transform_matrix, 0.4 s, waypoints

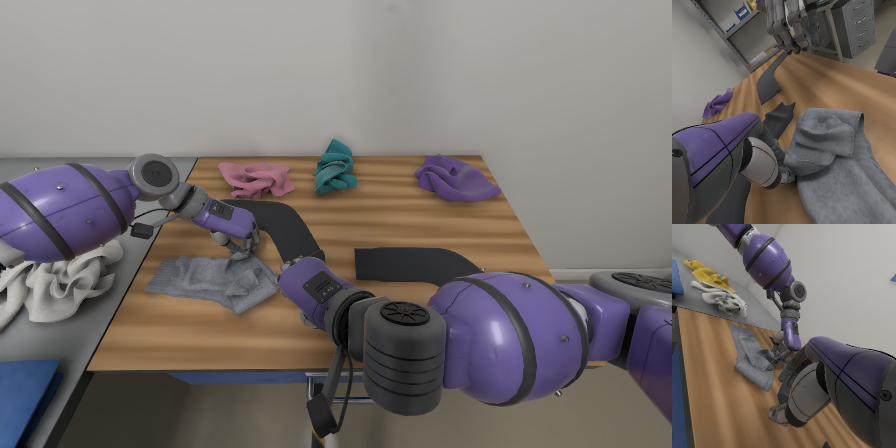R 341 59 904, 24 20 -95, 72 62 31, 35, tips 15 22 125, 21 71 125, 4 71 125, -13 72 121. L 488 197 823, 0 0 -100, -1 100 0, 0, tips 15 -38 125, 18 -50 125, 5 -49 126, -13 -47 122. Base. Head 0 50. Camera 166 0 1303, 64 0 -77, 0 -100 0
right matrix: -0.654 0.718 0.238 0.341 0.757 0.621 0.203 0.059 -0.002 0.313 -0.950 0.904; gripper: 0.035; thumb: 0.015 0.022 0.125; index: 0.021 0.071 0.125; middle: 0.004 0.071 0.125; ring: -0.013 0.072 0.121
left matrix: -1.000 -0.014 -0.001 0.488 -0.014 1.000 0.000 0.197 0.001 0.000 -1.000 0.823; gripper: 0.000; thumb: 0.015 -0.038 0.125; index: 0.018 -0.050 0.125; middle: 0.005 -0.049 0.126; ring: -0.013 -0.047 0.122
base: 0.000 0.000 0.000
head: -0.001 0.871

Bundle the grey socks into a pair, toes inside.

left matrix: -1.000 -0.015 -0.002 0.487 -0.015 1.000 0.001 0.198 0.002 0.001 -1.000 0.830; thumb: 0.017 -0.063 0.115; index: 0.019 -0.036 0.120; middle: 0.005 -0.040 0.122; ring: -0.013 -0.048 0.122
head: -0.002 0.868
